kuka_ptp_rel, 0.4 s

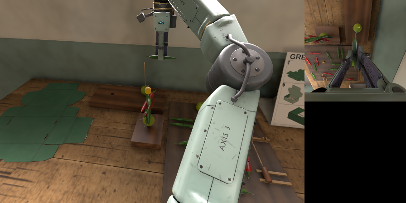R joints 27 116 -75 58 -74 116 -52, 797 61 1121, 0 0 -100, 100 1 0, 12. Torso joints 619. Base. Camera 240 13 1358, 75 11 -65, 15 -99 0

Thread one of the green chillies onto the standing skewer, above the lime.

PTP_REL {A1 -1.77, A2 0.12, A3 -0.67, A4 -1.68, A5 -0.40, A6 -0.01, A7 -0.15}
GRIP(9.4)
SET_base({forward 0.0, left -0.3, turn_left 0.00})
